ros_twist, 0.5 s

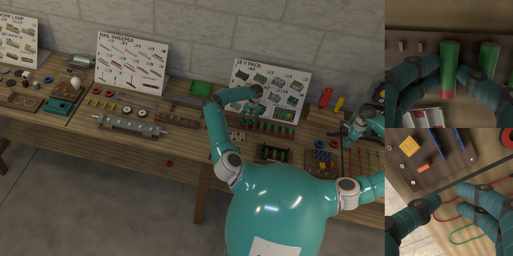R 424 -300 166, 0 0 -100, 91 -41 0, 15, tips 0 -17 145, 12 16 147, -12 16 147. L 573 178 27, -1 -1 -100, -1 -100 1, 14, tips 0 15 146, 12 -16 147, -12 -15 147. Base. Camera -785 262 1485, 64 11 -76, 23 -97 6

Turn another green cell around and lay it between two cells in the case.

right_twist: {linear: {x: 0.000, y: 0.000, z: 0.000}, angular: {x: 0.00, y: 0.00, z: 0.00}}
right_gripper: {position: 0.015}
right_thumb: {thumb_x: 0.000, thumb_y: 0.000, thumb_z: 0.000}
right_index: {index_x: 0.000, index_y: 0.000, index_z: 0.000}
right_middle: {middle_x: 0.000, middle_y: 0.000, middle_z: 0.000}
left_twist: {linear: {x: -0.001, y: -0.002, z: 0.030}, angular: {x: 0.00, y: 0.00, z: 0.04}}
left_gripper: {position: 0.001}
left_thumb: {thumb_x: 0.000, thumb_y: 0.000, thumb_z: 0.000}
left_index: {index_x: 0.000, index_y: 0.000, index_z: 0.000}
left_middle: {middle_x: 0.000, middle_y: 0.000, middle_z: 0.000}
cmd_vel: {linear: {x: 0.000, y: 0.000}, angular: {z: 0.000}}
